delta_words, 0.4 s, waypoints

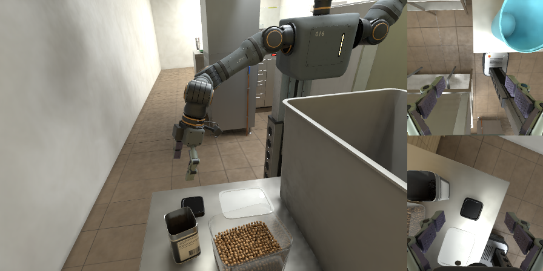R -92 369 506, -30 95 -10, -41 -3 91, 106. L 849 95 655, 0 100 0, -100 0 -10, 106. Camera 540, -3 46 89, 100 7 0

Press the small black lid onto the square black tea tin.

R right 22 down 94 away 3 tipnear 3 cw 18 tipleft 5 L right 1 tipaway 0
